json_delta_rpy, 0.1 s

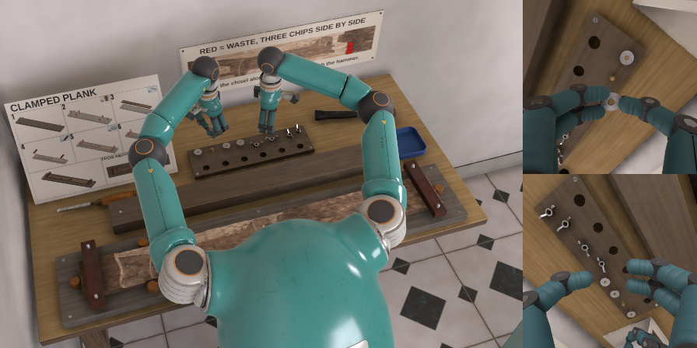R 579 -118 120, -1 -1 -100, -86 50 0, 34, tips 0 -26 130, 12 25 130, -12 25 131. L 634 50 86, 0 1 -100, 87 50 0, 11, tips 0 18 130, 12 -8 131, -12 -12 131. Base. Camera -594 282 1376, 61 -19 -77, -30 -95 0

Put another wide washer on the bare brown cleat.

{"right": {"position": {"x": 9.7, "y": 18.0, "z": -0.6}}, "left": {"position": {"x": -16.2, "y": 9.8, "z": 7.1}, "grip": 0.00}}
